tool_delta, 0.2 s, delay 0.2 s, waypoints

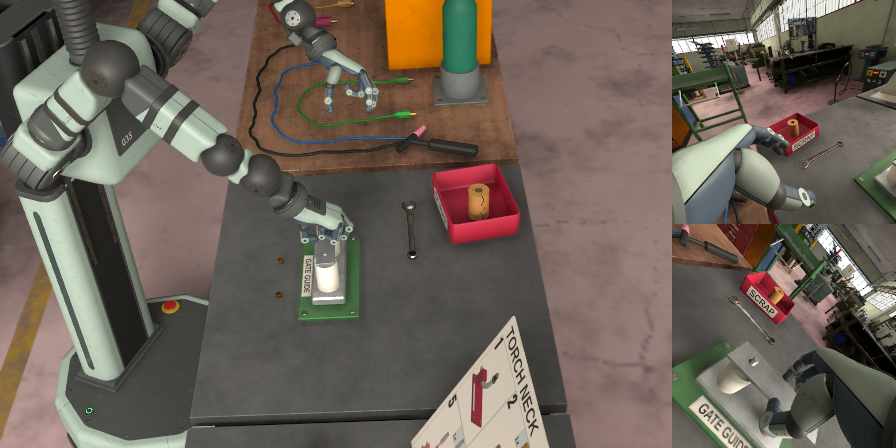R -112 1156 1310, -1 100 7, 100 1 1, 17, tips 14 18 91, 14 58 92, 5 38 52, -8 36 47. L -62 1058 1582, -4 77 -64, -100 -1 6, 60, tips 13 -3 104, 20 -75 106, 5 -76 106, -9 -34 55. Base. Camera 1247, -5 65 76, 100 8 0

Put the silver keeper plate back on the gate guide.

R501500503500500500485t501512495i502487494m500500500r500499501 L499500500500500500501t500500500i500500500m500500500r500500500 B500500500
